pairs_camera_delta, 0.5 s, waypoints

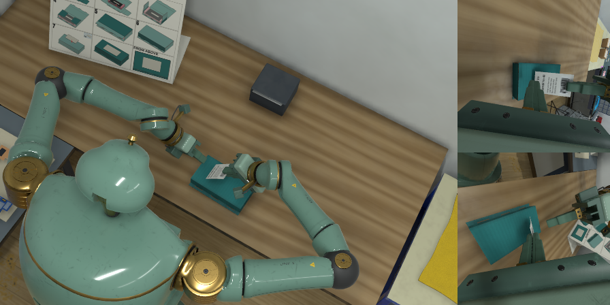R -2 54 1792, -61 -2 79, -58 -67 -47, 0. L -79 17 1835, 58 50 65, 61 26 -74, 0. Base. Camera 1748, 6 -43 -90

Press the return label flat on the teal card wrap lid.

R: position x=+10 y=+18 z=+20 grip=-1 | L: position x=+2 y=+1 z=+0
